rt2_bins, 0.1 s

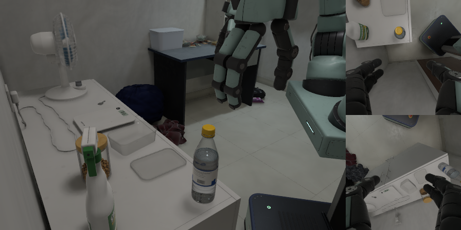R 501 59 312, 25 16 -95, -22 97 11, 114, tips 0 -71 176, 15 65 178, -15 65 178. L 440 499 348, 0 0 -100, -73 -68 0, 114, tips 0 71 177, 15 -65 178, -15 -65 178. Camera 511 961 510, 16 -88 -45, -98 -18 1

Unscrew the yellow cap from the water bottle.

0 124 139 123 132 119 134 83 128 130 128 128 127 128 128 127 128 132 125 127 128 128 99 90 128 126 128 128 131 128 128 131 128
